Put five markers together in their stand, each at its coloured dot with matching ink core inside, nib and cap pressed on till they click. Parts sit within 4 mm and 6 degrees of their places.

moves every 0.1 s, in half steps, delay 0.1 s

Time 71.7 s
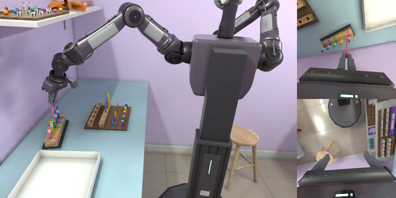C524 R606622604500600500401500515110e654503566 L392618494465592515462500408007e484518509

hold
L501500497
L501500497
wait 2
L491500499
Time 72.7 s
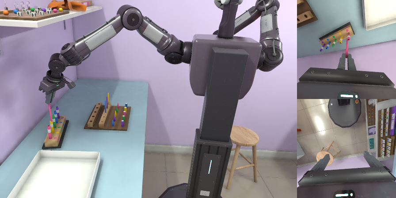C524 R606622604500600500401500515110e654503566 L388619494465592515462501408007e481521508

L489512498
L495516498
L499520498
L501524497
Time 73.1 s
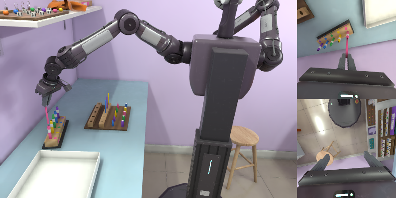C524 R606622604500600500401500515110e655503566 L385622494465592515462501408007e479526507

L501522497
L501512497
hold
hold
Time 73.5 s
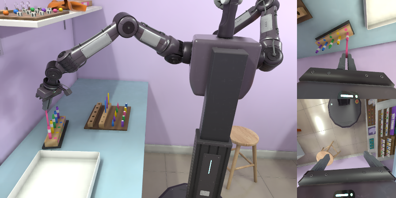C524 R606622604500600500401500515110e655503566 L384627494465592515462501408007e478528507

hold
hold
L501520497
L501544497
L502562499e489540485
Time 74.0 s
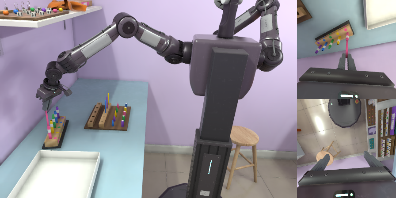C524 R606622604500600500401500515110e654503566 L385628494465592515462500408007e477529507

L501570497e490548478
L501566497e493550479
L503554497499498503510e494544481
L504538499498498501505e497534486
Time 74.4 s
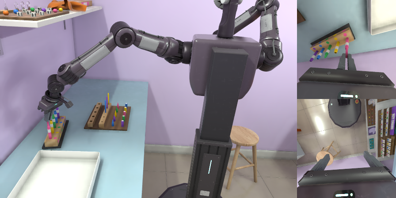C524 R606622604500600500401500515110e654503566 L384643494465592515462501408007e475539502

L504522499500500500511
L502510499
L501500497500500500524
L502490499
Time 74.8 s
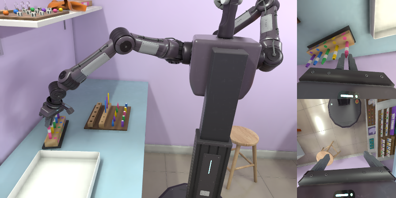C524 R606622604500600500401500515110e655503566 L384650494464592515462500407012e475544500

L503480501
L503464509500504500500
L506450523500508500500
L509448552500516500500
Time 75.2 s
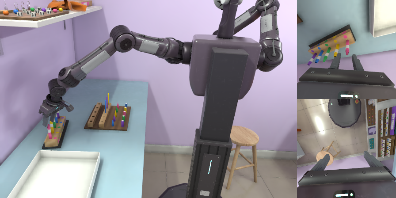C524 R606622604500600500401500515110e655503566 L384645495465592515461500408037e476541500

L515454581500524500500
L522464596500528500500
L527474599500530500500e501464534
L533482597502530499500e501468534
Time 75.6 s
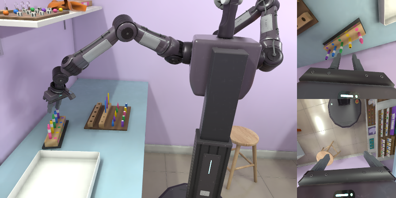C524 R606622604500600500401500515110e654503566 L387636512468592520446500416037e478530505

L540488594502530499500e503470533
L548490591501532502500
L554492589501532502500
L562494584502530499500
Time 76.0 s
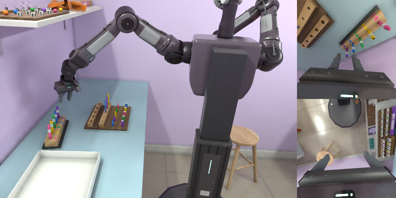C524 R606622604500600500401500515110e654503566 L396633534473592528428499431037e479522513

L568498581501530497500
L572500575500530500500
L578502568500530500500
L583506563502532499500
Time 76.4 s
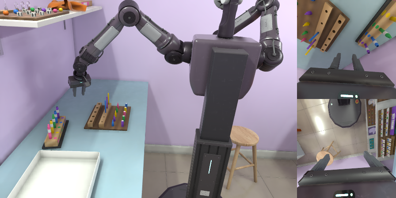C524 R606622604500600500401500515110e654503566 L410633553480592533414500450037e482516517

L587510557502532499500e507484521
L589518552500530500500
L587526544500528500500
L575538534502524499500
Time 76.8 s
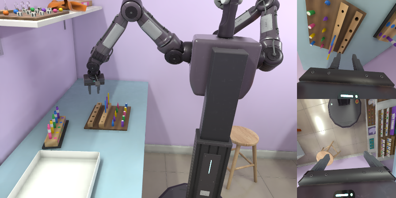C524 R606622604500600500401500515110e654503566 L429635566489592537404499472037e484512521

L556544523502518499500
L531536511
L511524502500502500500
L504512499
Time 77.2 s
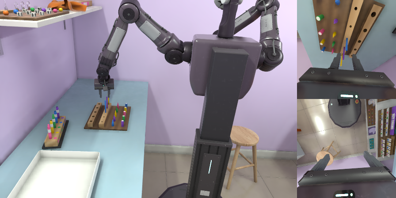C524 R606622604500600500401500515110e654503566 L441644572494592538401500485037e481515524

hold
L501498497500500500500
hold
hold
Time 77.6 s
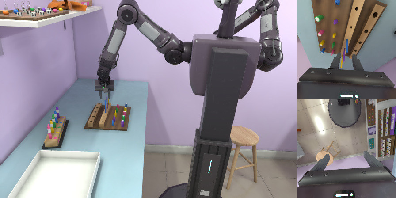C524 R606622604500600500401500515110e654503566 L441646573494592538401500485037e480516524

hold
L501510497500500500482
L501522497
L501524497
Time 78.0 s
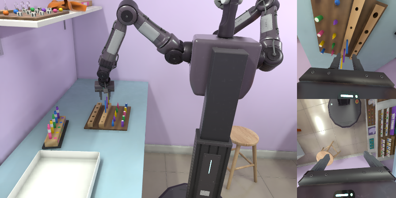C524 R606622604500600500401500515110e654503566 L441648573494592538401500485037e479517525

L499518496
L501510497
hold
hold
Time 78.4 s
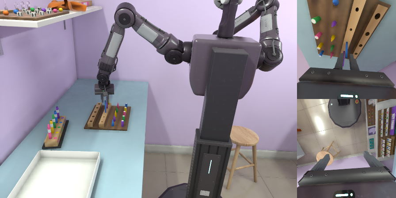C524 R606622604500600500401500515110e654503566 L441652572494592538401500485019e476520526

L501496497500500500488
L501498497
hold
hold
L502496499500500500497
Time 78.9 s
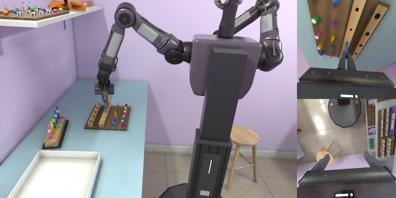C524 R606622604500600500401500515110e654503566 L441651572494592538401500485007e476520526

L502488499500498500505
L501474497
L503458497500498500500
L501444496500496500500
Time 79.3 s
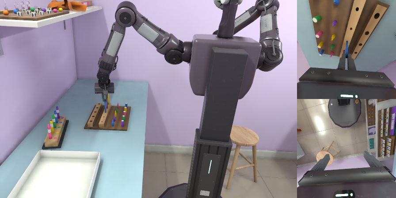C524 R606622604500600500401500515110e654503566 L441649573494592538401500484007e478518525

L487430494501490502500
L473422490500484500500e539460489
L451426485502478499500e531472492
L433434478502470499500
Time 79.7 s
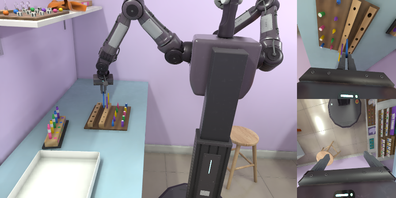C524 R606622604500600500401500515110e654502566 L438634571491592537403500477007e486509522

L423442473500466500500
L419448466500466500500e504494507
L420454457500464500500e499498509
L423460452500464500500e495504498
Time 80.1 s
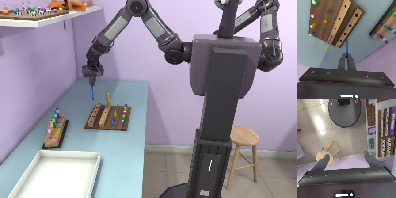C524 R606622604500600500401500515110e654503566 L421621566482592534411500454007e490506521

L425462447501464502500e491510492
L427466440501464502500e489512493
L429470433500464500500
L434476430500464500500
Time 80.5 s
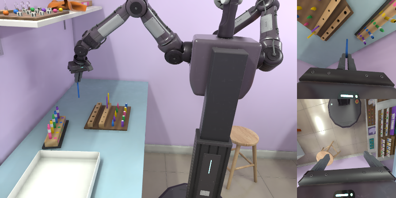C524 R606622604500600500401500515110e654503566 L404613554473592528428500431007e489508519

L439488428500464500500
L445500426500466500500
L460518440501472502500
L475532458499478503500
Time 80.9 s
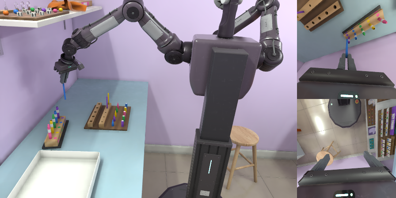C524 R606622604500600500401500515110e654503566 L390611538468592520449501414007e485513516

L488530479498486501500
L497520492
L503510497500496500500
L503504497
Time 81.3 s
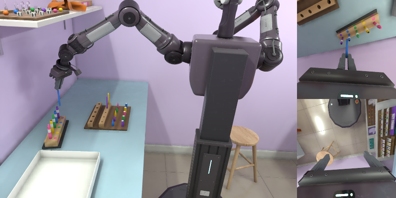C524 R606622604500600500401500515110e655503566 L386617533465592516459500409007e481517516

L501500497501498502500
L501500497501498502500
L502498499500498500500
hold
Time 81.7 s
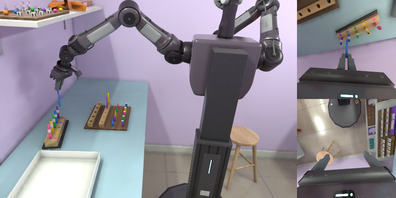C524 R606622604500600500401500515110e655503566 L386618533464592515462500408007e481517515

hold
hold
L492500496
L480504496
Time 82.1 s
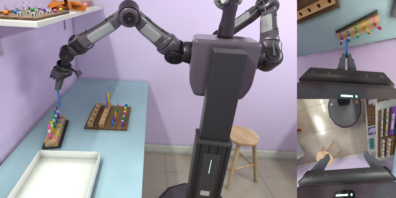C524 R606622604500600500401500515110e654503566 L386618533464592515462500408007e481517515

L473508496
L474508498e480522515
L482510498e484520514
L490512497
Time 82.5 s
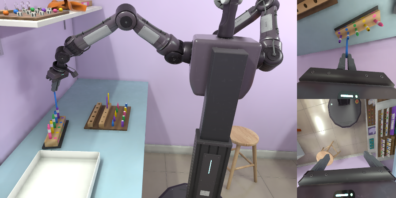C524 R606622604500600500401500515110e654503566 L380619533465592515462500408007e477521517

L495516498
L499520496
L501522496
L501522497
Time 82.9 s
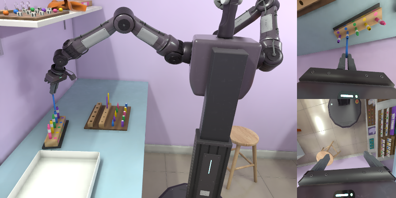C524 R606622604500600500401500515110e655503566 L379624532464592515462500408007e475525518

L502512499
hold
hold
L503498497
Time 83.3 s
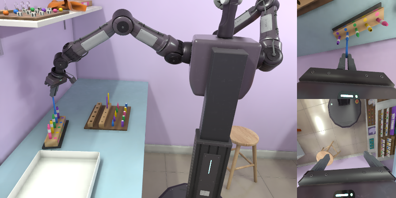C524 R606622604500600500401500515110e655503566 L378627533464592515462500408007e474527518

hold
hold
L501520497
L501544497
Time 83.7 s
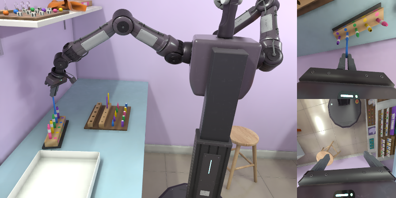C524 R606622604500600500401500515110e655503566 L378627532464592515462500408007e474527518

L502562499
L501568497
L502564499
L504554499500500500510
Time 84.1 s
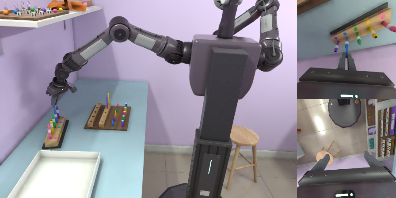C524 R606622604500600500401500515110e655503566 L379642533465592515462500408007e471534518

L503538497500500500505
L503522497500500500511e491520510
L502508499e494510513
L501500497501500502519
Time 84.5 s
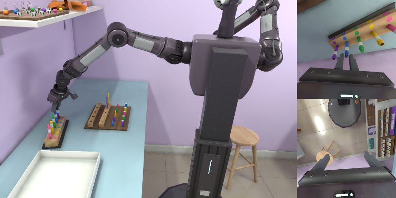C524 R606622604500600500401500515110e655503566 L379650533465592515462500408012e468541519

L503490497
L504478499500500500500
L506462506500502500500
L514448516500508500500
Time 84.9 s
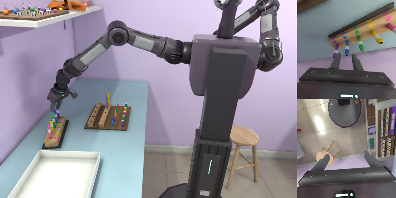C524 R606622604500600500401500515110e655503566 L379647533464592515462500408036e469539519

L530446538500518500500
L544452561500526500500
L554464572500532500500
L560474577500534500500
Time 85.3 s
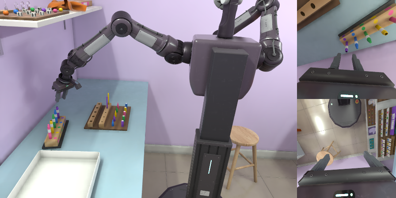C524 R606622604500600500401500515110e655503566 L386636544467592520448500415036e473529519

L566482575502534499500e515466518
L569488572502536499500e515470518
L574492568500536500500
L577494565500536500500
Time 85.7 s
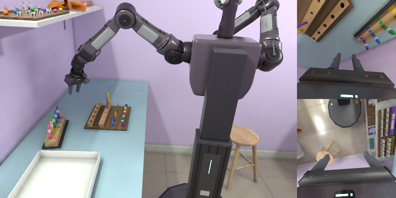C524 R606622604500600500401500515110e654503566 L400633561473592528427500432036e477520522

L582498561500536500500
L585500558501536497500
L586504553501536497500
L586510549500536500500
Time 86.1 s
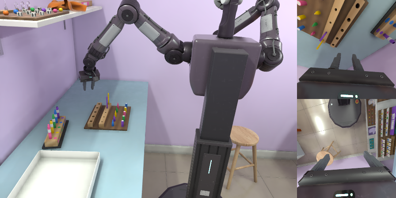C524 R606622604500600500401500515110e655503566 L419633575483592534411500455036e480515524

L589520544500534500500
L585528539500532500500e495500523
L568540527502526499500
L548546517502518499500
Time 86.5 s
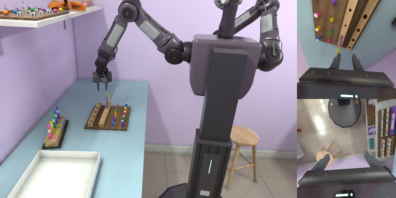C524 R606622604500600500401500515110e654503566 L437638585492592538402499479036e481513528

L525536506
L508522499500502500500
L503510497
L501502497
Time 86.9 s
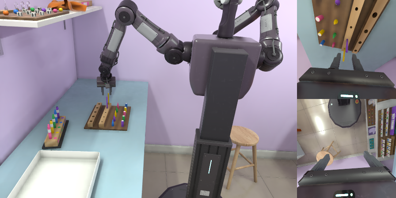C524 R606622604500600500401500515110e654503566 L442646587494592538401500485036e478517530

L502500499
hold
hold
hold
hold
